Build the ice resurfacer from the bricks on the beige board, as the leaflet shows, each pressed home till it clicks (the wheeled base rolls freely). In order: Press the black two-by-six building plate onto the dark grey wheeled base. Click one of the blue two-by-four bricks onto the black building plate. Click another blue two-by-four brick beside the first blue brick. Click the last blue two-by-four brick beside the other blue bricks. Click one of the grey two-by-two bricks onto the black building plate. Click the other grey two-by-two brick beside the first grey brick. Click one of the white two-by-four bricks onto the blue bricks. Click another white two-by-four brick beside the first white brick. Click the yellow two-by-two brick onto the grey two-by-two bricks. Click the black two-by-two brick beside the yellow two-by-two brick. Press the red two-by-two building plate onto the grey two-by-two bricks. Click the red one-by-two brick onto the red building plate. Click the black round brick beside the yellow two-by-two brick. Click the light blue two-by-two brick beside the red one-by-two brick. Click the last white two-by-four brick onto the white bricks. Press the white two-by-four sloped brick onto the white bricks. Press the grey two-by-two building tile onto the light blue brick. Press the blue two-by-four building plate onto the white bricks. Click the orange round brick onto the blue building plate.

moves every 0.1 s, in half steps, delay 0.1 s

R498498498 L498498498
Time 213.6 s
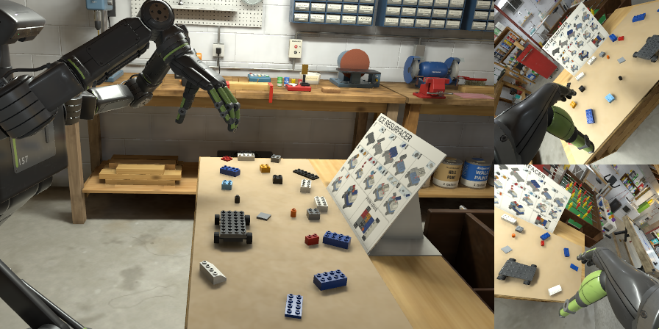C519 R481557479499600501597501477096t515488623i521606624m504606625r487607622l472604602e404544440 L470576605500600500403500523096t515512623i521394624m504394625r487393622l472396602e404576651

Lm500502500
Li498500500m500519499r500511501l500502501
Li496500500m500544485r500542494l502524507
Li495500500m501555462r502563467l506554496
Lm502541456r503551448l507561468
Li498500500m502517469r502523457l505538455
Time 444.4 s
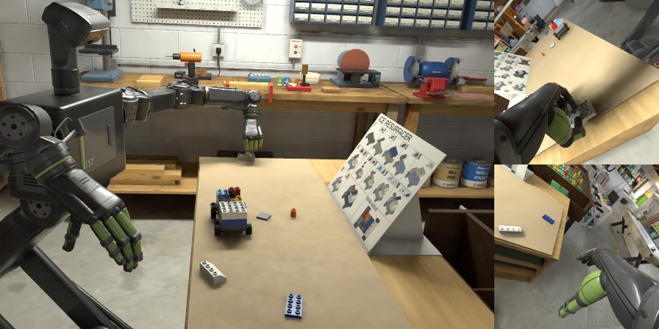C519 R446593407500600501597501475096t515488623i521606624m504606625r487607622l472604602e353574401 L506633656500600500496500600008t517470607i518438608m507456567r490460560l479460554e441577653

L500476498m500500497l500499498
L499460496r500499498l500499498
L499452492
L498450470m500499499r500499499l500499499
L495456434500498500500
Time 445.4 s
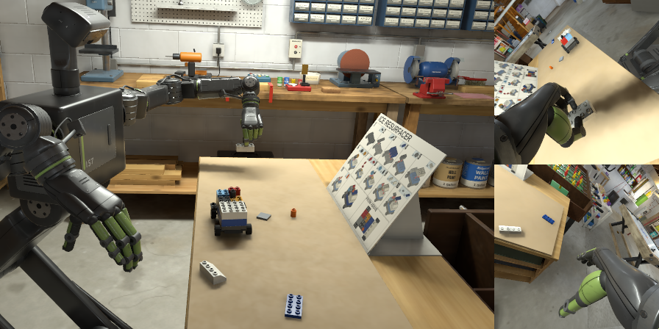C519 R446593407500600501597501475096t515488623i521606624m504606625r487607622l472604602e353574401 L504616630500600500494500600008t518470607i518439608m507455563r490458556l478458551e433574657

L491478374498498500500
L493480372498496500500
L493480374
L491480374498498500500e546498482
L491482374
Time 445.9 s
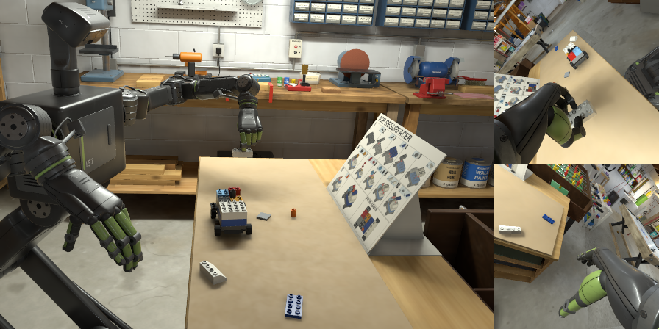C519 R446593407500600501597501475096t515488623i521606624m504606625r487607622l472604602e353574401 L502610596500600500492500600008t518470607i518439608m507455563r490457556l478458551e438575655

L493484374500496500500
L493486376
L491486374498496500500
L489486374
L491488374
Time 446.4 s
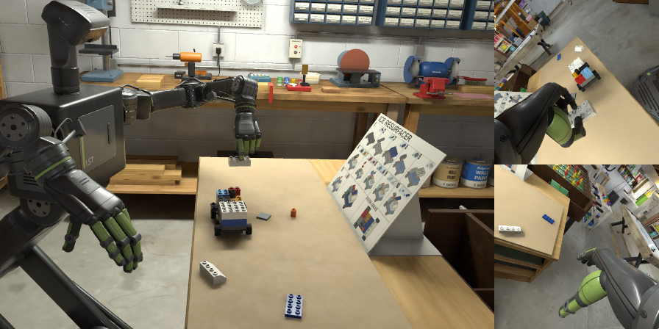C519 R446593407500600501597501475096t515488623i521606624m504606625r487607622l472604602e353573401 L499606562500600500489500599008t518470607i518439608m507455563r490457556l478458551e456576645

L491490374500496498500
Re500502500 L492494378e564462423
L490496382e556456422
L492498396498498500500
L493506414498496500500
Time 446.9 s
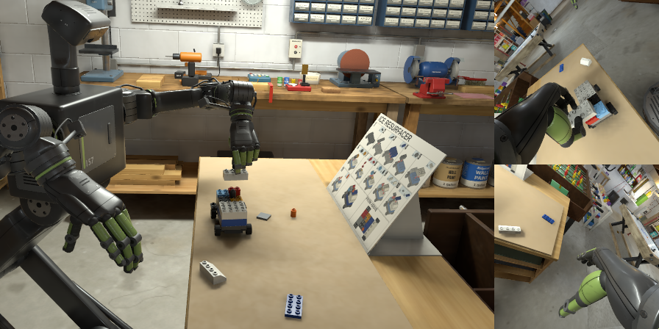C519 R446593407500600501597501475096t515488623i521606624m504606625r487607622l472604602e353574401 L497604529500600500487500599008t518470607i518439608m507455563r490457556l478458551e475570624

L496508442
L498512468
L498510488
L500504498
hold
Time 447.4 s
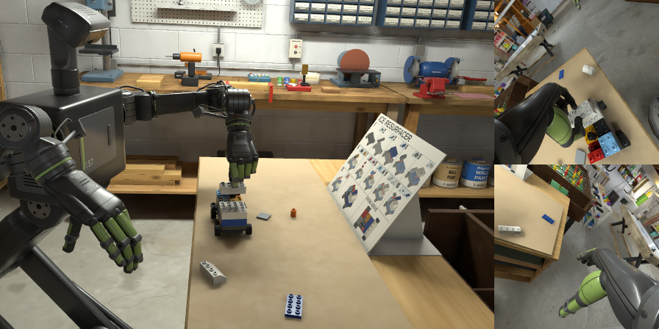C519 R446593407500600501597501475096t515488623i521606624m504606625r487607622l472604602e353574401 L495607514500600500486500599008t518470607i518439608m507455563r490457556l478458551e481570612

L498500502
hold
hold
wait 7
L499498504
L499498506
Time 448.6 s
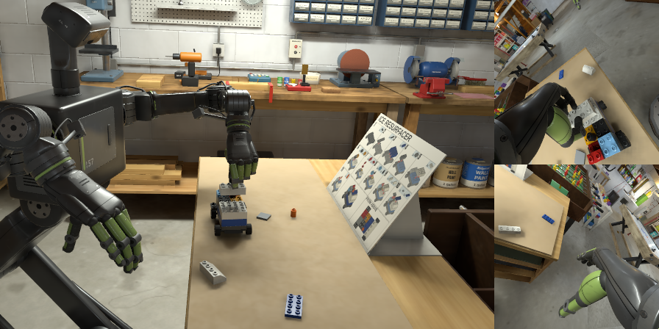C519 R446593407500600501597501475096t515488623i521606624m504606625r487607622l472604602e353574401 L495607514500600500486500599008t518470607i518439608m507455563r490457556l478458551e481571612

hold
hold
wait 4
L500512500504502501500
L500526498506506501500
L500528498
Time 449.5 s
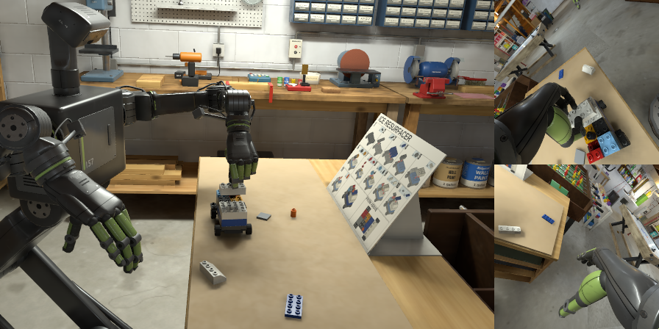C519 R446593407500600501597501475096t515488623i521606624m504606625r487607622l472604602e353574401 L495608514500600501486499599008t518470607i518439608m507455563r490457556l478458551e481571612

L500520500
L498512502
L499508504
L499508504
L498508502
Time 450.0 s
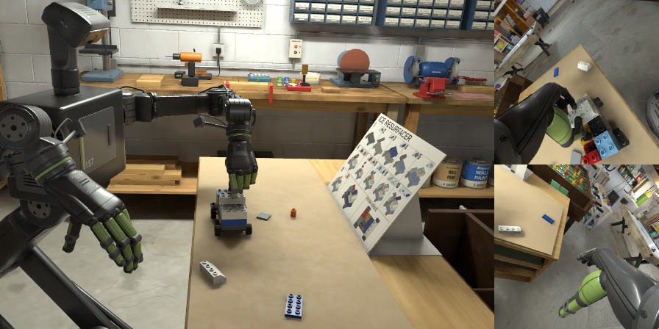C519 R446593407500600501597501475096t515488623i521606624m504606625r487607622l472604602e353574401 L495613514499600503488497599008t518470607i518439608m507455563r490457556l478458551e482573611

hold
hold
hold
hold
hold
L498510502
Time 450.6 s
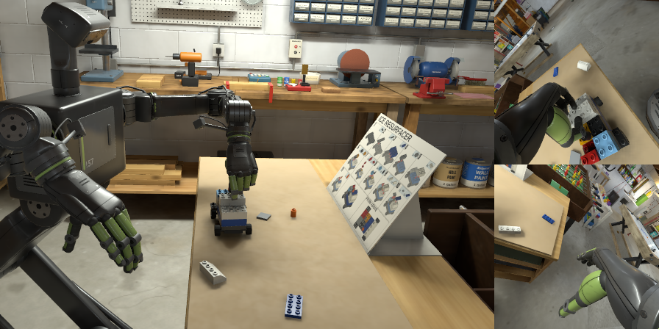C519 R446593407500600501597501475096t515488623i521606624m504606625r487607622l472604602e353574401 L495614514500600502488498599008t518470607i518438608m507455563r490457556l478458551e482574611

L498518502
L498526502
L499530504t500492496i502510497
L501534506e500504500
L499540506e500510498
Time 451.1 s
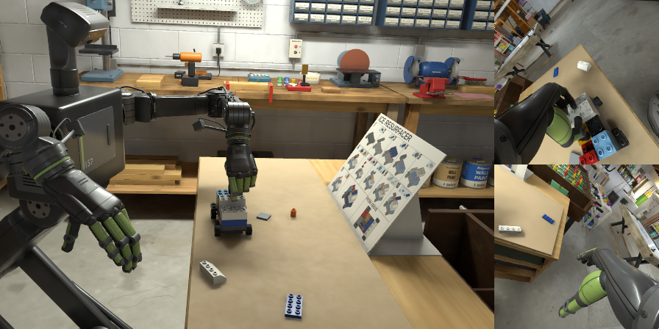C519 R446593407500600501597500475096t515488623i521606624m504606625r487607622l472604602e353574401 L495615513500600501488499599008t518470606i518438607m507455563r490457556l478458551e482575611

Le500512500
L497534506
L497516506
L497500506
L499496504
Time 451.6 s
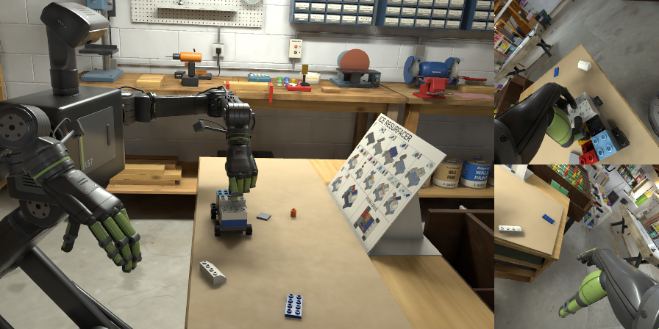C519 R446593407500600501597500475096t515488623i521606624m504606625r487607622l472604602e353575401 L496615513500600501488499599008t518470606i518438607m507455563r490457556l478458551e481574611

hold
L498498502
hold
hold
hold
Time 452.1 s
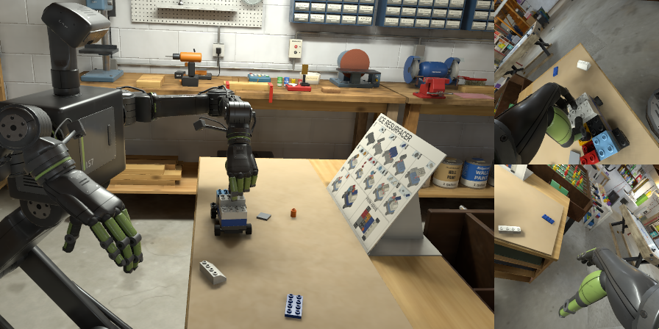C519 R446593407500600501597501475096t515488623i521606624m504606625r487607622l472604602e353575401 L495615514500600502488498599008t518470608i518439609m507455563r490457556l478458551e481574611

Ri499500500m500496500
Ri497500500m500476497r500484501l500495502
Ri496500500m501449480r500456492l502471507
Ri495500500m502445456r502438465l506442491
Rm502466457r503453448l507442463
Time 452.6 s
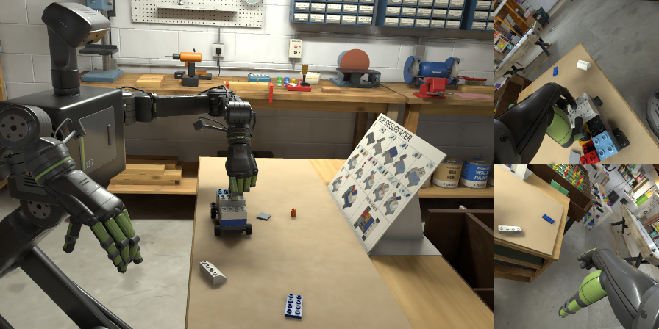C519 R446593407500600501597501475089t515488623i518606624m504578621r487586622l472594606e353575401 L495615514499600502488498599008t518470608i518439609m507455563r490457556l478458551e482574611

Rm501488474r502479458l505468455
Rm501498492l501493470
Rm500499495l500501487
Rr500500498
Rr500500498l500501497
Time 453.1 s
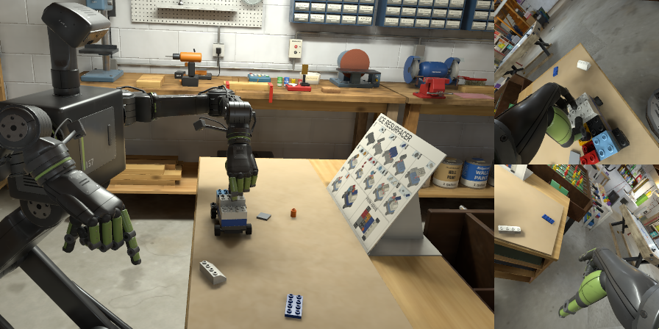C519 R446593407500600501597501475072t515488623i515605624m506543577r490539570l479539563e353575401 L495615514499600502488498599008t518470608i518439609m507455563r490457556l478458551e482574611

Rl500500499
Rr500500498
Lt500495497i501506497
Rr500501499 L498498502t500499500i500501500
Rr500501499 Lt500502500i500498500
Lt500505501i500496500
Lt500505500i500495500
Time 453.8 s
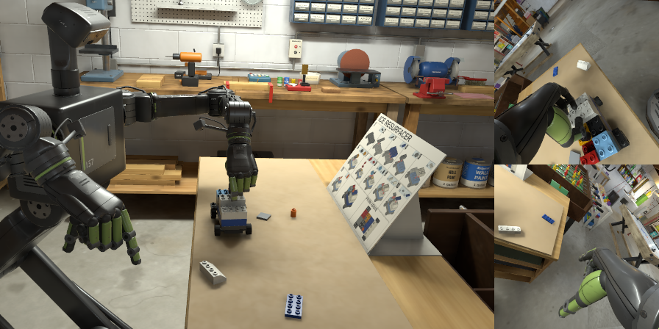C519 R446593407500600501597501475072t515488623i515605624m506543575r490540566l478539560e353575401 L495615514499600502488498599009t518471608i518439609m507455563r490457556l478458551e482574611

Lt500501500
hold
hold
L500492502
L498480502i499500500
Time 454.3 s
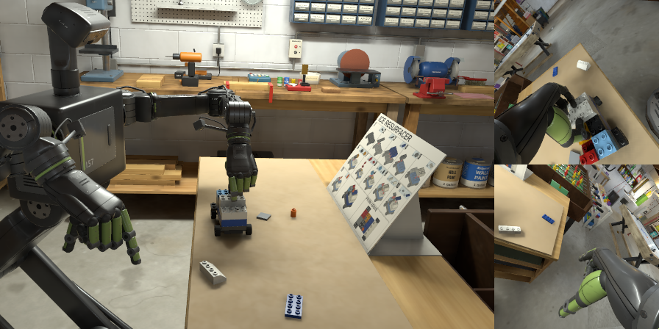C519 R446593407500600501597501475072t515488623i515605624m506543575r490540566l478539560e353575401 L495615514499600503488497599014t518474608i518434609m507455563r490457556l478458551e482574611

L499468508500498500500i499499499m500501504r500502502l500501501
L499460524500494500500t499499499m500502507r500502506l501502505
L501456550500486500500m500502507r500500505l500501504
L501456581498478500500i500501500m500500506r500500503l501502504
L500458603498472500500i500501500m500499504r500500502l501502503e449484586
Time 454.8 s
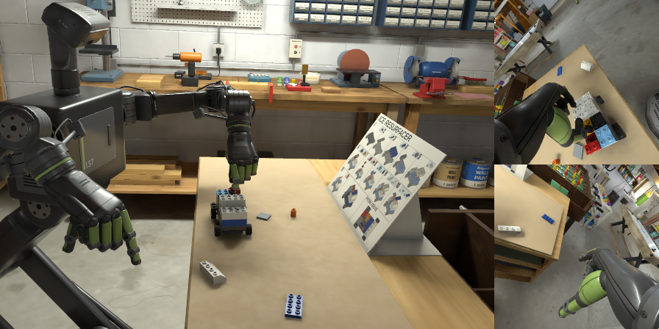C519 R446593407500600501597501475072t515488623i515605624m506543575r490540566l478539560e353575401 L496607519499600503483497599013t518473607i517433608m507457569r490459561l478460555e480570615

L499462613500470500500m500499503r500500502l501501503e438486591
L500466617500468500500r500500502l500500503e427490590
L501470615500468500500r500500502
L502472617500468500500m500500501r500500502
L502476617500468500500r500500502
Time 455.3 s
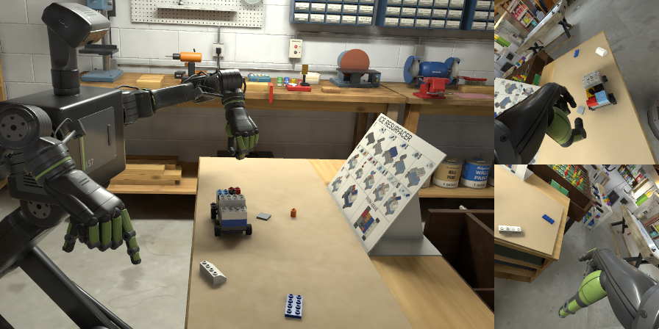C519 R446593407500600501597501475072t515488623i515605624m506543575r490540566l478539560e353575401 L496598548500600501456499590012t517472607i517434608m507456573r490459564l478461559e462568639

L502478619500468500500
L502480619500468500500r500501501
L502482617500468500500
L503486617500468500500
L503488615500468500500
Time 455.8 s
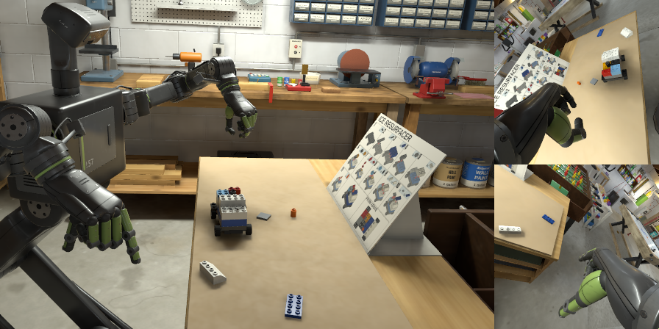C519 R446593407500600501597501475072t515488623i515605624m506543575r490540566l478539560e353575401 L497592579500600500431500573012t517472607i517434608m507456574r490460566l478461559e439571654

L502492609500470500500
L501498599502474500500
L503506580502478500500
L504510558500484500500
L502512532500490500500
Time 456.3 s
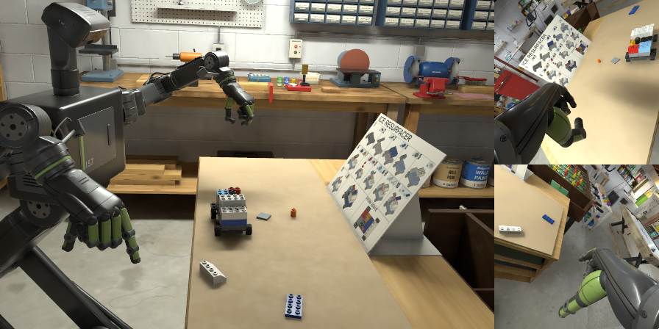C519 R446593407500600501597500475072t515488623i515605624m506543575r490540566l478539560e353575401 L497591607500600500415500553012t517472607i517434608m507456574r490460566l478461559e421574660

L502512514
hold
hold
hold
hold
hold
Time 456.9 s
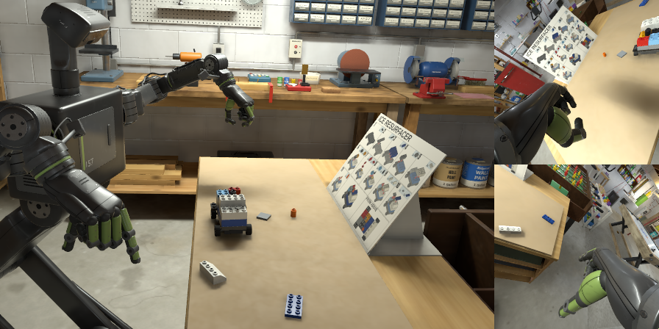C519 R446593407500600501597500475072t515488623i515605624m506543575r490540566l478539560e353575401 L497593612500600500413500549012t517472607i517434608m507456574r490460566l478461559e417575660

L502500498
L503500496
hold
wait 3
R500496500t500508502i500490502
R502492500t500512502
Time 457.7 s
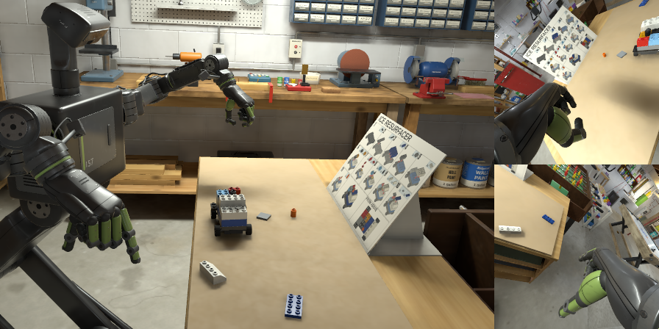C519 R446593407500600501597500475072t515488623i515605624m506543575r490540566l478539560e353575401 L498593611500600500413500549012t517472607i517434608m507456574r490460566l478461559e418575660

R502492500t500508501i500491501
Rt500504500i500495500
Rt500502500
Rt500501500i499500500
Rt500504500i500495500m500500499r500500499l501500499
Rt500502500i500499500r501500500
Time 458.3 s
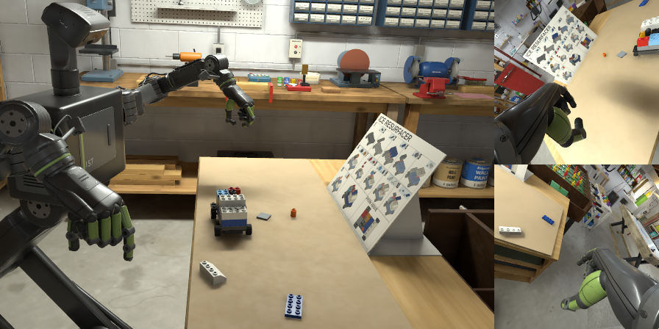C519 R446592407500600501597500475054t515499625i515593625m506543575r490540566l478539560e354575400 L498593611500600500413500549012t517472607i517434608m507456574r490460566l478461559e418575660

Rt500503500i501495500r500500499
R505502505502498500500t499500500i500502500r500500501
R508504513506496499500
R513506524512494498500m500500501
R519506536518492498500
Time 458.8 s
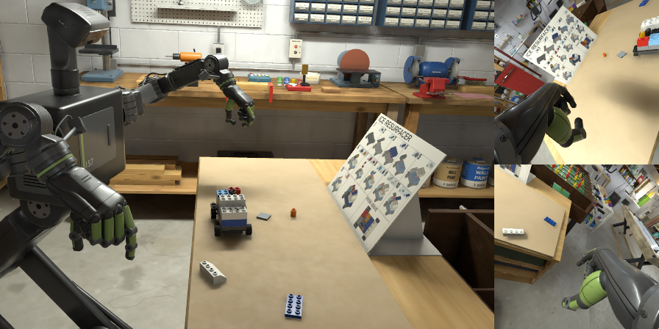C519 R447593409500600504597501477051t515502625i515591626m506543574r490540566l479539559e354575400 L498593611500600500413500549012t517472607i517434608m507456574r490460566l478461559e418575660

R522506545522490497500
R524506557526490495500
R525504567532488496500t501500500
R526502575540488497500
R527500583546488496500
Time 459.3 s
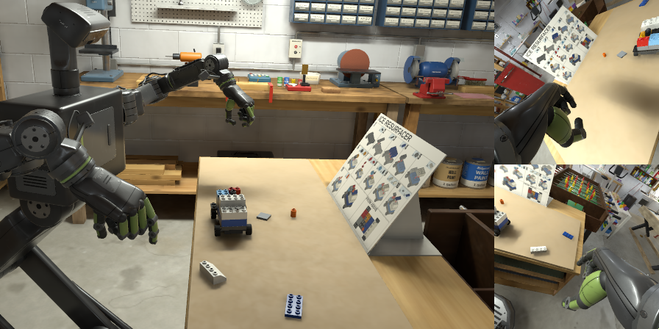C519 R453594426502596528599502487051t515501625i515592626m506543575r490540567l479539559e357574399 L498593611500600500413500549012t517472607i517434608m507456574r490460566l478461559e418575660

R528494587550490497500
R526486591554492499500 L500500500
R526478591561496502500
R526472591565498505500
R527466583570502509500
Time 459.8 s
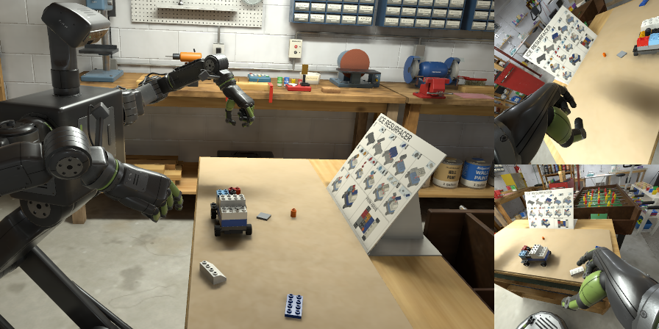C519 R460590451499571571600506496051t515501625i515592626m506543575r490540567l479539559e364574397 L498593611500600500413500549012t517472607i517434608m507456574r490460566l478461559e418575660

R532460572573508515500
R538458561577514520500
R545462547578518526500
R552468529577524532500e536500497 Le500500502
R564478514576528540500e538498497 Le500500502
